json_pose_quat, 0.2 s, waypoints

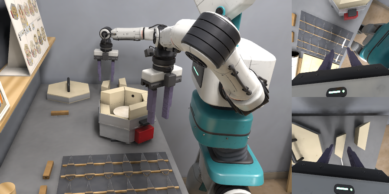R 540 -538 947, -1 -1 -100, -100 -2 1, 58. L 278 140 1077, 0 0 -100, -77 -64 0, 53. Base. Camera 342 937 1493, -2 -92 -40, -100 -1 7
{"right": {"position": [0.540, -0.538, 0.947], "rotation": [0.005, 0.713, -0.702, 0.000], "gripper": 0.058}, "left": {"position": [0.278, 0.140, 1.077], "rotation": [0.002, 0.907, -0.422, 0.000], "gripper": 0.053}, "base": [0.000, 0.000, 0.000]}

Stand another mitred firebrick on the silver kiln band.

{"right": {"position": [0.543, -0.537, 0.929]}}
